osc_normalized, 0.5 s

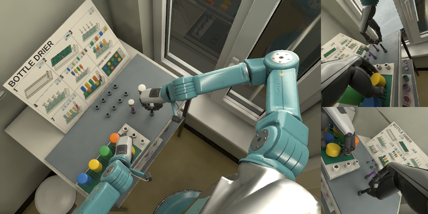R 431 -296 88, 0 0 -100, 96 27 0, 7, tips 15 34 124, 21 54 126, 4 57 126. L 412 -123 61, 0 -8 -100, -61 79 -7, 41, tips 15 -17 124, 22 -73 126, 4 -73 126. Base. Camera 216 -3 1035, 18 -31 -93, -85 -53 1

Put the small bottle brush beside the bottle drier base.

[0.000, 0.000, 0.059, 0.000, 0.000, 0.000, 0.99, 0.000, 0.013, -0.012, 0.000, -0.001, -0.008, -0.001, 0.004, -0.003, 0.000, 0.001, 0.074, 0.000, 0.000, 0.000, 0.01, 0.000, -0.012, 0.000, -0.006, 0.010, -0.005, 0.000, 0.000, 0.000, 0.000, 0.000, 0.000]
